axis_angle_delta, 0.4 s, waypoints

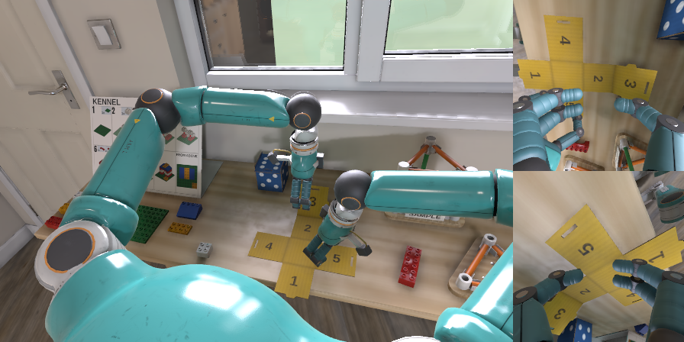R 431 -46 32, 10 23 -97, -90 44 1, 37, tips 0 -28 129, 12 26 131, -12 26 130. L 506 29 115, 0 1 -100, 99 14 0, 40, tips 0 29 130, 12 -28 130, -12 -28 130. Base. Camera -35 -165 659, 68 40 -61, 43 -90 -12

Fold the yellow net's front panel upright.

right position: 1.0 -3.2 -0.7; rotation: -0.07 0.04 1.00 31.0; gripper: 3.3; thumb: 0.0 0.3 0.0; index: 0.0 -0.1 0.0; middle: 0.0 -0.1 0.0
left position: -8.9 1.5 -0.1; rotation: 0.04 -0.98 -0.19 2.7; gripper: 4.0; thumb: 0.0 -0.1 0.0; index: 0.0 0.0 0.0; middle: 0.0 0.0 0.0
